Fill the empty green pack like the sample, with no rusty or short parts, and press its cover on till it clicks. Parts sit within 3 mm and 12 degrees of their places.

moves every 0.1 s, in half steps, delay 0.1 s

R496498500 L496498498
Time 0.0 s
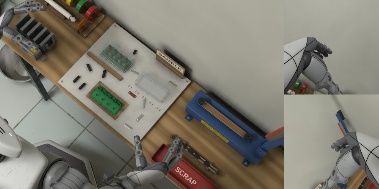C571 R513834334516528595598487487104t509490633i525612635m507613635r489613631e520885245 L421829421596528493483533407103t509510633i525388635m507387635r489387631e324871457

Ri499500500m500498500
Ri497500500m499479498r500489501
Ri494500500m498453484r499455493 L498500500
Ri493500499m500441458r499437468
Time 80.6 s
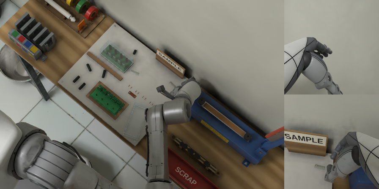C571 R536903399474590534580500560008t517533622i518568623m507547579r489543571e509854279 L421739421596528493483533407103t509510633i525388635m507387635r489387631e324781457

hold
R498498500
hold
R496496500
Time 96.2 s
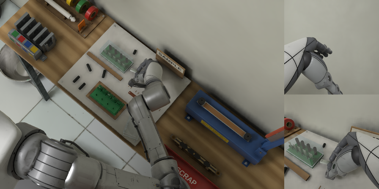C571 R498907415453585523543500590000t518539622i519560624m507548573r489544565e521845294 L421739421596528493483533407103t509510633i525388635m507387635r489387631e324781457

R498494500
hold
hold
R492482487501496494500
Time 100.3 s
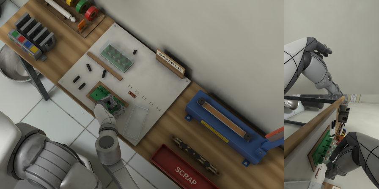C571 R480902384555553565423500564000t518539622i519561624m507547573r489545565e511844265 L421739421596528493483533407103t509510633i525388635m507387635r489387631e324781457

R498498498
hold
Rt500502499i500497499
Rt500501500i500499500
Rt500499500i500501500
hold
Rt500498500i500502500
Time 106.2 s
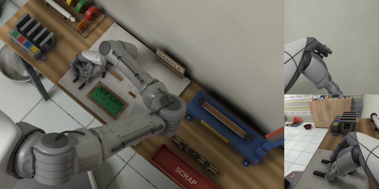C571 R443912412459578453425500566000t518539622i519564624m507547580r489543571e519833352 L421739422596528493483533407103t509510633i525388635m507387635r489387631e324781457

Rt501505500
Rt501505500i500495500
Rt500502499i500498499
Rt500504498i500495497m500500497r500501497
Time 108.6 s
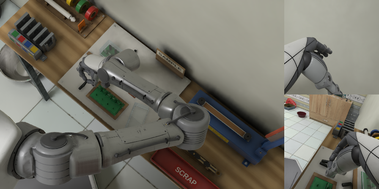C571 R455897401483597484420495560000t518542623i519560624m507548573r489544565e535814333 L421739421596528493483533407103t509510633i525388635m507387635r489387631e324781457

R530488455554490468500t500504498i501496498m500500499r500500499
R532492456554492466500t500505498
R534494454554492466500t500506498i501495498m500500498r500501498
R536500454554492466500t500506498m500500497r500501498
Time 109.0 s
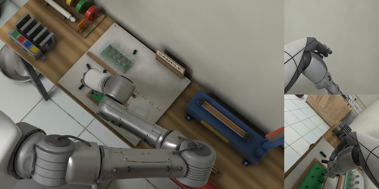C571 R462894393506597523415493552000t518542622i519560624m507548572r489545564e536822306 L421739422596528493483533407103t509510633i525388635m507387635r489387631e324781457

R536504456554492466500t500507497i501494497m500500497r500501497
R533508458551494466500t500506497m500501497
R533510460546494467500t500506497r500501498
R532514466542494473500t500506497
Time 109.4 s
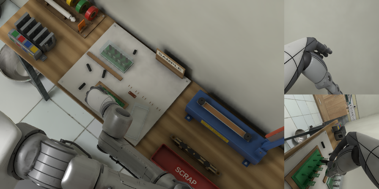C571 R470894385525578557411495545000t518542622i519560624m507549569r489546561e527830278 L421739421596528493483533407103t509510633i525388635m507387635r489387631e324781457

R530518467535496478500t500506498m500500499
R525524473522498485500t500507498
R520528482511500491500t500507498
R511520491t500506498i501495498
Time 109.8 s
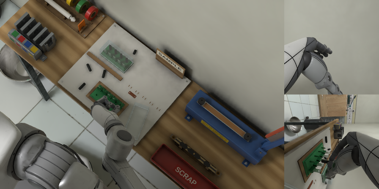C571 R475897380531564571409498542000t518542623i519560624m507549568r489546561e515836261 L421739421596528493483533407103t509510633i525388635m507387635r489387631e324781457

Rt499504499i500497499m500500502r500500501
Rt499503499m500499503r500499502
Rt499503498m500499504r500499503
R500500498t500503498m500499503r500499503
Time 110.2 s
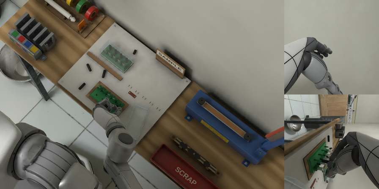C571 R476898380531563571409498542000t518542623i519560624m507548571r489546563e514837260 L421739422596528493483533407103t509510633i525388635m507387635r489387631e324781457

R500502498
R502504498502502500500
R500506500
R498504500502500500500
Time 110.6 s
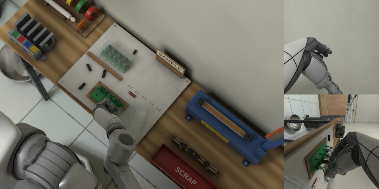C571 R477899380532563571410497543000t518542622i519560624m507547572r489545565e512838259 L421739421596528493483533407103t509510633i525388635m507387635r489387631e324781457

R498502500
R498504498t500504499m500500501
R498504498t499504499r500499501
R498502498t499504499
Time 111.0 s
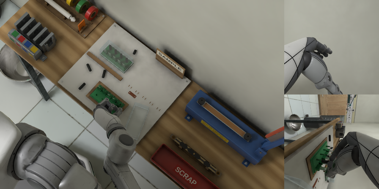C571 R476900380531563571410497543000t518542623i519560624m507547573r489545565e511839259 L421739421596528493483533407103t509510633i525388635m507387635r489387631e324781457

R500502500t499504498
R500504500t499504498
Rt499504498
Rt499504498
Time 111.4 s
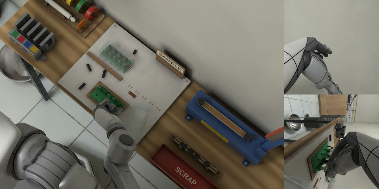C571 R477901380531563571410497543000t518542622i519560624m507547573r489544565e511840259 L421739421596528493483533407103t509510633i525388635m507387635r489387631e324781457

Rt499504498i501496498r500501499
Rt499503499i501497498
Rt499503499
Rt499503499
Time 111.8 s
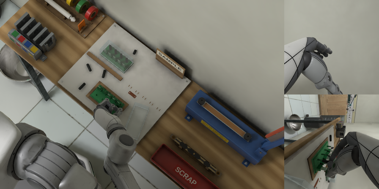C571 R477901380531563571410497543000t518542622i519560624m507547573r489545565e511840259 L421739421596528493483533407103t509510633i525388635m507387635r489387631e324781457

R496498498t499503499i500497499r500499501
R496498500t499503499
Rt499504499
Rt499504499
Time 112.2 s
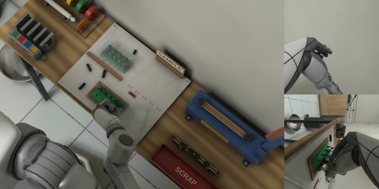C571 R476901380531563571410497543000t518542623i519560624m507547573r489544565e511840259 L421739421596528493483533407103t509510633i525388635m507387635r489387631e324781457

Rt499504499
Rt499503498
R498500498t499505498i501495498r500501499
R498502496t499506497m500501498r500501498
R498506496t499506497i501494497r500501497
R498508496t499507497i501493497m500500497
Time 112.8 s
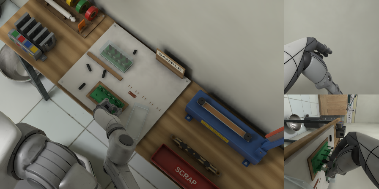C571 R476901380531563571410497543000t518542622i519560624m507548572r489545564e511840259 L421739421596528493483533407103t509510633i525388635m507387635r489387631e324781457

R500506498t499508497i501492496m500501497r500501498
Rt500510497i502491496r500501498
Rt500511496i502490495
Rt500512495i502489494m500500499
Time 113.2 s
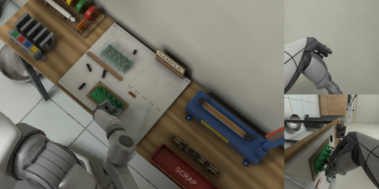C571 R476902380531563571410497543000t518543622i519560624m507549569r489546561e510840258 L421739421596528493483533407103t509510633i525388635m507387635r489387631e324781457

Rt500512495i502488494
Rt501519491i504482489m500499500
R498504498t502528484i506474481m500500501
R500508498t502529483i506473480
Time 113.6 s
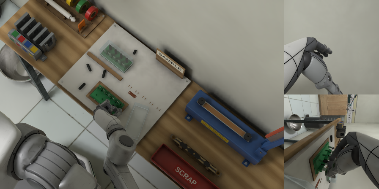C571 R476902380531563571410497543000t518543622i519560624m507548568r489546561e510840258 L421739421596528493483533407103t509510633i525388635m507387635r489387631e324781457

R500514498t502530483m500501500
R500522498t502529483m500500499
R502526496t502529483i506472480
R502528496t504529484
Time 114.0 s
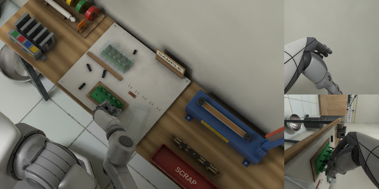C571 R476903380531562572409497542000t518543622i519560624m507549568r489546561e509842258 L421739421596528493483533407103t509510633i525388635m507387635r489387631e324781457

R504530497t504529484
R504530497t504529484
R503528494t504529484
R503526494t504530484
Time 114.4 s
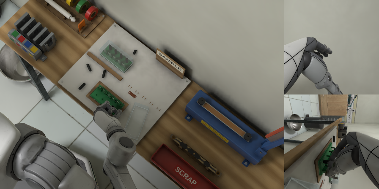C571 R476906380531562572409496542000t518543622i519560624m507548568r489546561e507843258 L421739421596528493483533407103t509510633i525388635m507387635r489387631e324781457

Rt504530484
Rt504530484
Rt504530484
Rt504530484
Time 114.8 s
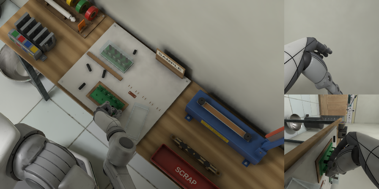C571 R476906380531562572409496542000t518543622i519560624m507548568r489546561e507844258 L421739421596528493483533407103t509510633i525388635m507387635r489387631e324782457

R502516496t501516493i503484491
R502504498t500501500i500499500
R502498500t500499500i499500500
Ri499501500
R498496498t500499500
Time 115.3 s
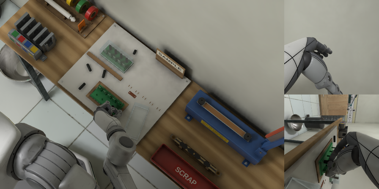C571 R476906380531563571410497543000t518542622i519560624m507548568r489546561e508843259 L421739422596528493483533407103t509510633i525388635m507387635r489387631e324781457

R497496496t500498500i500502500
R497492494t499497500i499503500
R495488491t499494500i499506500m500499503r500499503
R491480493501504506500t500498500i500502500m500499507r500499505
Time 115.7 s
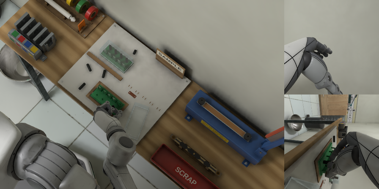C571 R476905379531563571410497543000t518539622i519563624m507548568r489546561e508842258 L421739421596528493483533407103t509510633i525388635m507387635r489387631e324781457

R486468502503510512500t499496500i499504499m500498508r500497507
R482466514497518522500i500502499m499499508r500498507
R477470527488526535500t500497500m500500502
R475478537477530543500m500500502r500500503
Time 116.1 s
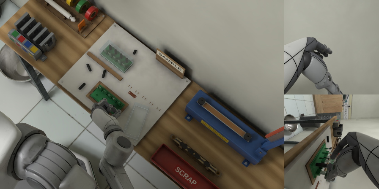C571 R473899381530568567415486552006t517535622i518568623m507546577r489543569e508843259 L421739421596528493483533407103t509510633i525388635m507387635r489387631e324781457

R475484541469530543500m500500502
R477488541461528540500
R477490541457526539500m500501502
R477494543451520536500
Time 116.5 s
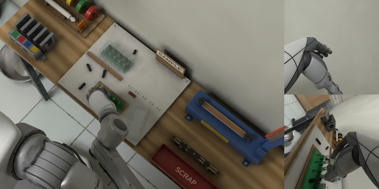C571 R468897389517589542435478573007t517534622i518568623m507546579r489543571e517845277 L421739422596528493483533407103t509510633i525388635m507387635r489387631e324781457

R474496547448514534500
R474498547446504532500e549466641
R474502547446496532500
R476506547449488534500
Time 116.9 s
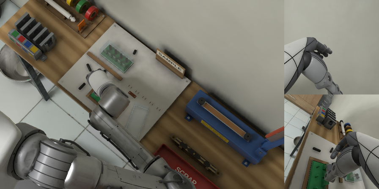C571 R462898398495600504445494583007t517534622i518568623m507547580r489543571e527838306 L421739422596528493483533407103t509510633i525388635m507387635r489387631e324781457

R476508545453484535500
R479508542461480536500
R480510536470478533500e486486599
R478512528480478528500e473512575
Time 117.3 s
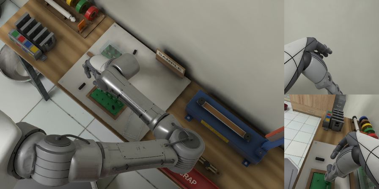C571 R456900406473591470434506575007t517534622i518568623m507547580r489543571e529830332 L421739422596528493483533407103t509510633i525388635m507387635r489387631e324781457

R478518517491480521500e470524551
R483518508498486514500e476520531
hold
hold
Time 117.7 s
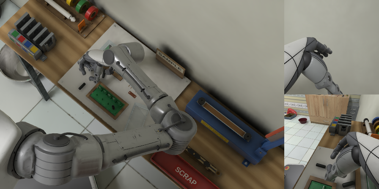C571 R452903409466585460425501566007t517534622i518568623m507547580r489543571e525833339 L421739422596528493483533407103t509510633i525388635m507387635r489387631e324781457

hold
hold
R491512489
R482524480
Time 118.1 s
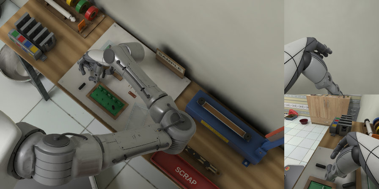C571 R451904408466585460425501566007t517534622i518568623m507547580r489543571e525834338 L421739422596528493483533407103t509510633i525388635m507387635r489387631e324781457

R481530477
R486532480500500502500
R492526487
R495518493
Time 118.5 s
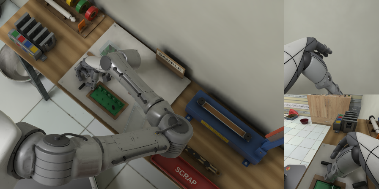C571 R448911404465585460425500566007t517534622i518568623m507547580r489543571e523838336 L421739421596528493483533407103t509510633i525388635m507387635r489387631e324781457

R498510498
hold
R498498498
Rt500502500i500499500
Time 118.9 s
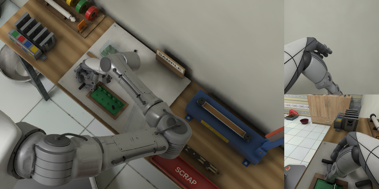C571 R448912404465585460425500566007t517534622i518568623m507547580r489543571e522839336 L421739422596528493483533407103t509510633i525388635m507387635r489387631e324781457

Rt501505500i500496500
hold
Rt501505500i501495500
Rt501505500i501495500
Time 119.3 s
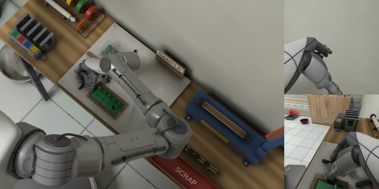C571 R448912404465585460425500566001t518539622i519564624m507547580r489543571e522839336 L421739422596528493483533407103t509510633i525388635m507387635r489387631e324781457

Rt501505500
Rt501505500i500495500
Rt500501499i500499499
Rt500504498i500496497m500500498r500500498
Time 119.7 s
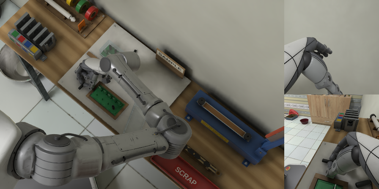C571 R448912404465585460425500566000t518542623i519561624m507547580r489543571e522839336 L421739422596528493483533407103t509510633i525388635m507387635r489387631e324781457

Rt500504498i501495497m500500496r500500497
Rt500505498r500500497
R500496498t500505498m500500497r500500497
R500492498t500504499i500498500m500500497r500500497
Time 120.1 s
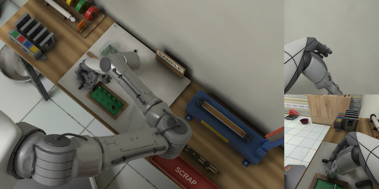C571 R448912404465585460425500566000t518542622i519560623m507547576r489543568e522839336 L421739422596528493483533407103t509510633i525388635m507387635r489387631e324781457

R498486500t500503499m500500497r500500497
R498482500t500503499r500501498
R500478498
R498476498r500501500
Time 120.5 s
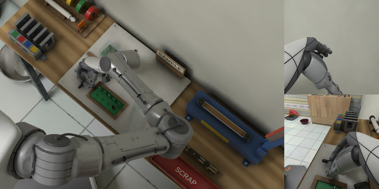C571 R448908405465585460425500566000t518542622i519561624m507547573r489544564e523837336 L421739422596528493483533407103t509510633i525388635m507387635r489387631e324781457

R498478498
R500484498
R500490498
hold
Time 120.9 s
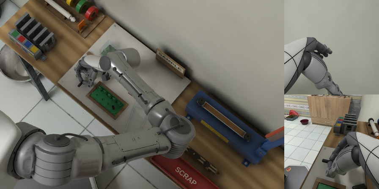C571 R448905404465585460425500566000t518542622i519561624m507547573r489545565e524835336 L421739422596528493483533407103t509510633i525388635m507387635r489387631e324781457

R498498498
hold
R500496496502500498500
R507482489505502495500
R516468482510504487500
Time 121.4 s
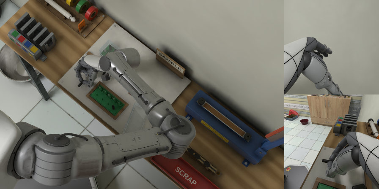C571 R449904404466586462425501567000t518542622i519561624m507547573r489545565e526834335 L421739422596528493483533407103t509510633i525388635m507387635r489387631e324781457

R522466472518510472500
R522472466527514459500t500503499
R520476464534516452500t500503498i501497498
R518482468536516450500t500504498i501496498m500500499r500500499
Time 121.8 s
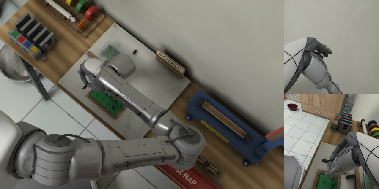C571 R455898398489597480433507574000t518542622i519561624m507547573r489545565e531830322 L421739421596528493483533407103t509510633i525388635m507387635r489387631e324781457

R518488470536516450500t500505498m500501498r500501498
R516490472537518448500t500505498i501495498m500501497
R516494472537518448500t500506498r500501498
R518498472537518446500t500506498m500500497r500501498
